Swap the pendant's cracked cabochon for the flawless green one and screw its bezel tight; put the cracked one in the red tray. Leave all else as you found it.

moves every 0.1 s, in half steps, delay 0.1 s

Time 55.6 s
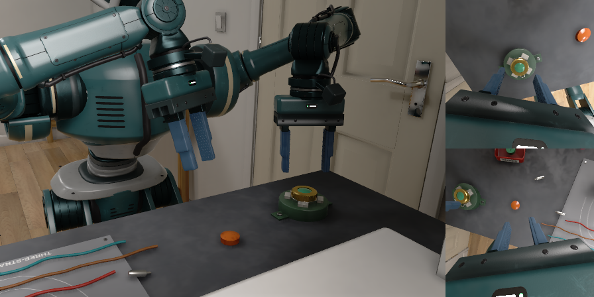C519 R495554388528595485452500412038e416526364 L539564414504599489400503493060e568507489

L491458516479474496500
L490460519481476495500
L492462518483478494500
L493468516485482495503
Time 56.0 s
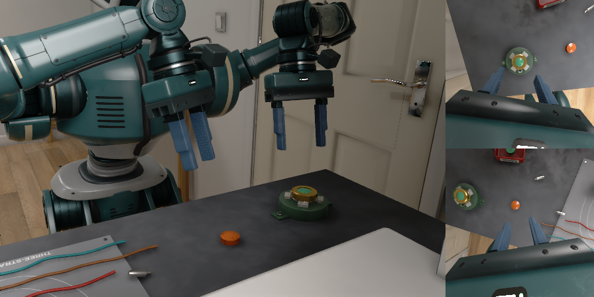C519 R495554388528595485452500412038e416526364 L537555418511596475404504474063e567504497

L494478511488486498500
L496488506494492500500
L501494502
hold
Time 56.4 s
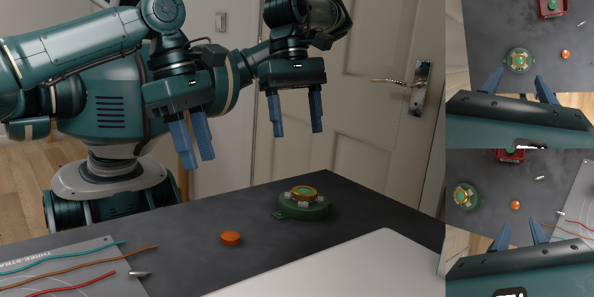C519 R495554388528595485452500412038e416526364 L536552419514595470406503467066e567503501

L500500500
hold
hold
hold
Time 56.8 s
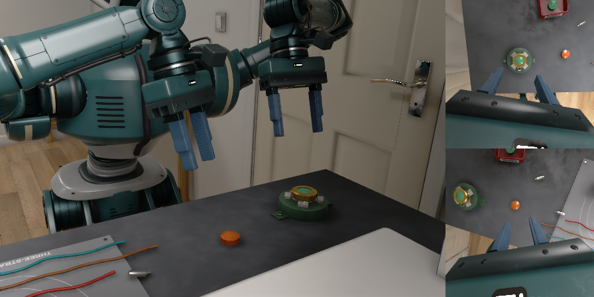C519 R495554388528595485452500412038e416526364 L536552419514595470406503467066e567503500

hold
hold
hold
hold
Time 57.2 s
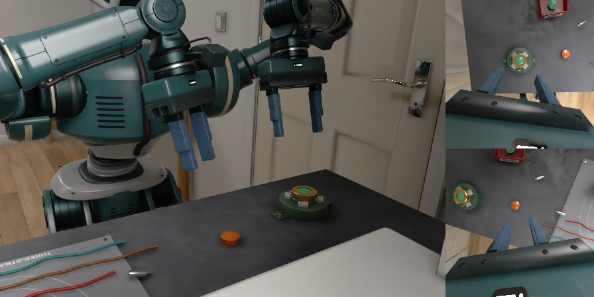C519 R495554388528595485452500412038e416526364 L536552419513595471406503467066e567503500

done
